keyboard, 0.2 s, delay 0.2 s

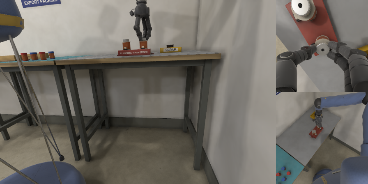R 33 -63 910, 0 100 0, 60 0 80, 28, tips 0 -26 176, 15 25 178, -15 25 178. Base. Camera 845, -2 31 95, 100 5 0

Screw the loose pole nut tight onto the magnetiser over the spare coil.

> d1 s1 q20 z9 thumb 0 -3 0 index 0 3 0 middle 0 4 0
